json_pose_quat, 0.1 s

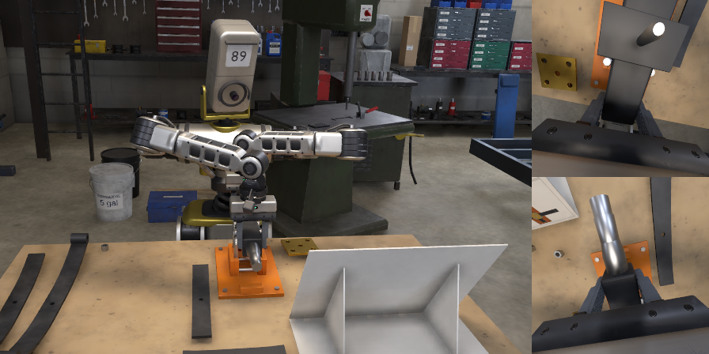R 449 70 144, 0 0 -100, 6 -100 0, 50. L 249 58 144, 1 0 -100, 6 -100 0, 50. Base. Camera 1590 1 720, -94 8 -33, 7 100 3
{"right": {"position": [0.449, 0.070, 0.144], "rotation": [0.000, -1.000, -0.031, -0.001], "gripper": 0.050}, "left": {"position": [0.249, 0.058, 0.144], "rotation": [0.000, -1.000, -0.030, -0.007], "gripper": 0.050}, "base": [0.000, 0.000, 0.000]}

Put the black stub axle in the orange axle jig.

{"right": {"position": [0.448, 0.069, 0.131], "rotation": [0.001, -0.999, -0.033, -0.007], "gripper": 0.040}, "left": {"position": [0.248, 0.057, 0.131], "rotation": [-0.001, -1.000, -0.029, -0.004], "gripper": 0.040}}
